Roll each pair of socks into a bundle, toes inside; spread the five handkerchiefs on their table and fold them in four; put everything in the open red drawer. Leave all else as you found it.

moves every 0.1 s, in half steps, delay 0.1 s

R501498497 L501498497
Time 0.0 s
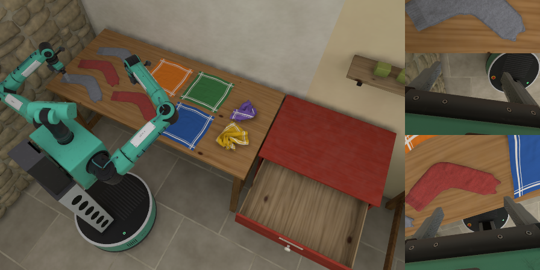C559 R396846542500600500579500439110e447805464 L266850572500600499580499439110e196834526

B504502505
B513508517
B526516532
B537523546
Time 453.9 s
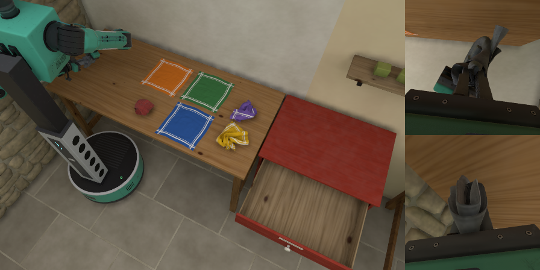C559 R284877634446584498563539433018e377788581 L285869624556537574422493563012e198815517

L495496491484490477500
L495496491481488476503
R501498497500500500506 L495496491482488478503
L495494491482488478495
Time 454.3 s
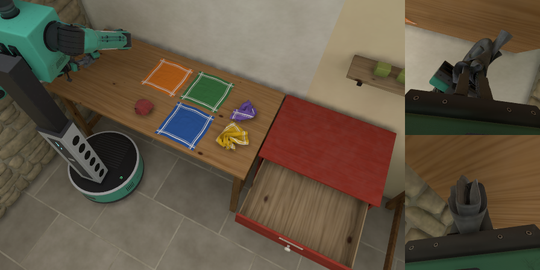C559 R284877634446584498563539433018e377788581 L285869623557537574419509558012e198815515

L495494491483488475500
L495496491483488475500
L495496491484490477500
L495494491484490477500
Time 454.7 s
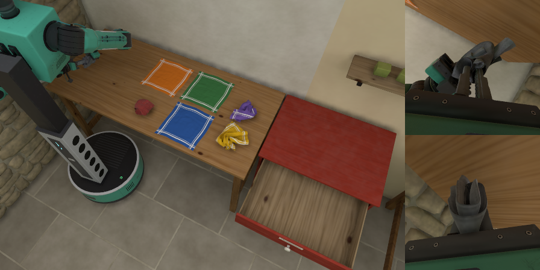C559 R284878634446584498563539433017e377788581 L283868621556537574418534545010e198814513

L495496491481488476500
L495496491481488476500
L498496492487492484500
L500496496
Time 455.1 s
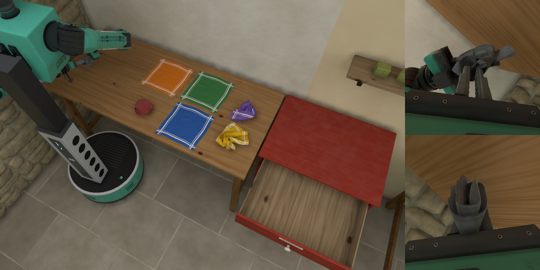C559 R284878634446584498563539433017e377788581 L282867620556537574421552534010e197813511

hold
hold
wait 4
L503500496
hold
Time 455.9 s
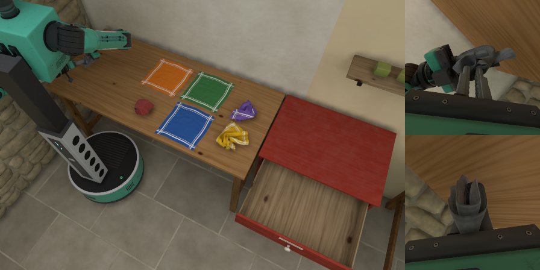C559 R284878634446584498563539433017e377788581 L282867619556537574423557530010e197812511

L501498497
hold
L497496495499498498500
L491492487493496490500
L486488478489492483504
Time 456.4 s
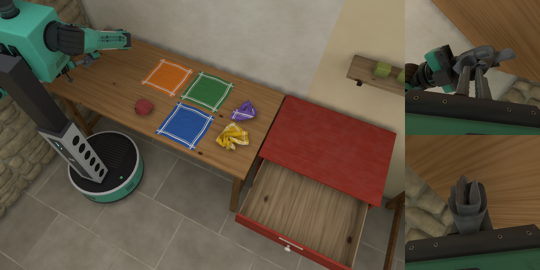C559 R284878634446584498563539433017e377788581 L282867619556537574423557529010e198812510

L482488473486492480500
L482486473486492480506
L482488473486490482500
L483488475486490482500
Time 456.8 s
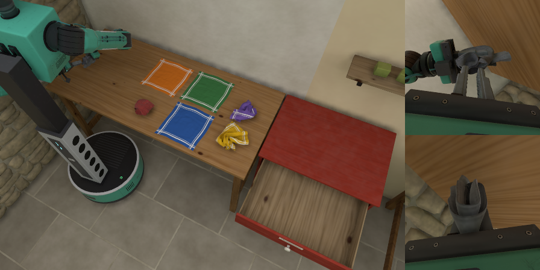C559 R284877634446584498563539433017e377788581 L278864614557537573431570519016e194809506

L483488475486490480500
L482486473487490480504
L482486473488492481500
L485488476487492484500
